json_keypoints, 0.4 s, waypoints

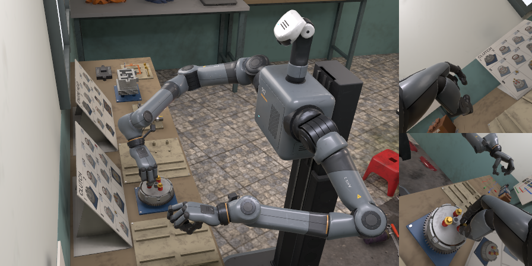R 551 -47 92, -2 6 -100, -28 96 6, 5, tips 17 35 123, 24 55 124, 6 59 124, -13 40 65. L 528 307 198, 64 -12 -75, -74 14 -66, 13, tips 17 -26 108, 26 -67 110, 6 -44 75, -13 -40 67. Base. Camera 731 1221 1154, -23 -80 -55, -97 25 4
{"right": {"points": [553.8, -53.2, 211.7, 555.1, -58.7, 91.2, 547.9, -34.3, 92.7], "thumb": [16.9, 34.9, 123.0], "index": [24.2, 55.0, 124.4], "middle": [5.6, 58.7, 124.4], "ring": [-13.1, 40.3, 64.7]}, "left": {"points": [451.2, 321.7, 288.5, 516.2, 309.1, 187.1, 540.8, 304.6, 208.9], "thumb": [17.2, -25.7, 108.0], "index": [25.8, -67.0, 109.5], "middle": [5.6, -43.8, 75.0], "ring": [-13.1, -40.1, 66.7]}, "base": [0.0, 0.0, 0.000]}

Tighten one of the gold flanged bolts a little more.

{"right": {"points": [549.8, -52.4, 208.9, 547.4, -55.2, 88.5, 553.6, -36.1, 89.6], "thumb": [17.9, 44.0, 120.2], "index": [24.2, 48.4, 122.4], "middle": [5.6, 51.4, 121.7], "ring": [-13.2, 41.3, 62.2]}, "left": {"points": [452.1, 322.1, 289.5, 516.2, 309.2, 187.6, 540.4, 304.6, 208.6], "thumb": [17.2, -25.8, 108.0], "index": [26.0, -67.1, 109.5], "middle": [5.6, -43.8, 75.1], "ring": [-13.3, -40.1, 65.9]}}
